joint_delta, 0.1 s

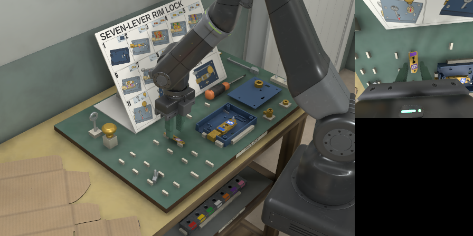R joints -12 41 103 0 37 23, 482 19 877, 0 0 -100, -20 -98 1, 31. Torso joints 480. Base. Camera -36 885 1694, 40 -68 -61, -85 -52 2

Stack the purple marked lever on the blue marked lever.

R501500500502499501500 B500500500
